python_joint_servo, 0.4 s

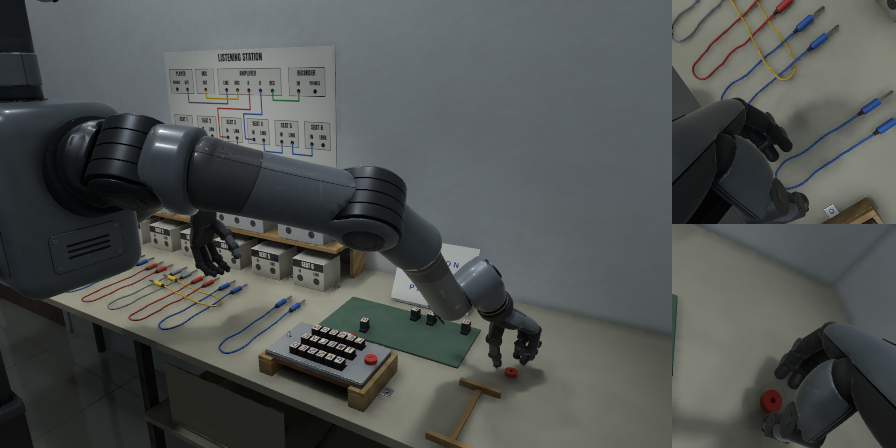R joints 55 66 -98 63 49 -25 84, 646 -529 44, 0 0 -100, 84 -54 0, 37, tips 17 20 124, 26 74 124, 6 74 124, -13 40 67. L joints 14 25 -32 128 39 -114 152, 443 70 176, 9 -71 -70, 8 -70 71, 46, tips 17 -16 124, 26 -79 125, 6 -78 124, -15 -79 121. Torso joints 725. Base. Camera -225 -776 607, 75 59 -31, 61 -79 -1
right.servo_j([0.960, 1.144, -1.711, 1.108, 0.852, -0.440, 1.473])
right.gripper.move(0.037)
right.move_thumb(0.017, 0.020, 0.124)
right.move_index(0.026, 0.074, 0.124)
right.move_middle(0.006, 0.074, 0.124)
right.move_ring(-0.013, 0.040, 0.067)
left.servo_j([0.245, 0.443, -0.552, 2.234, 0.677, -1.988, 2.649])
left.gripper.move(0.046)
left.move_thumb(0.017, -0.016, 0.124)
left.move_index(0.026, -0.079, 0.125)
left.move_middle(0.006, -0.078, 0.124)
left.move_ring(-0.015, -0.079, 0.121)
torso.move(0.725)
base.move(0.000, 0.000, 0.000)

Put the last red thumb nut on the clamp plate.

right.servo_j([0.929, 1.060, -1.714, 0.979, 0.893, -0.394, 1.435])
right.gripper.move(0.038)
right.move_thumb(0.016, 0.019, 0.124)
right.move_middle(0.006, 0.073, 0.124)
left.gripper.move(0.047)
left.move_thumb(0.017, -0.015, 0.124)
left.move_ring(-0.016, -0.078, 0.121)
